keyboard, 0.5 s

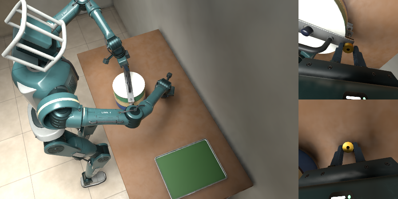R 73 1418 932, 4 94 34, 99 0 -13, 29. L -148 1259 1017, 20 98 7, -33 0 94, 29. Base. Camera 1435, -1 85 53, 100 1 0

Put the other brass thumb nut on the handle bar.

R> a1 r51 s1 x28 L> x28
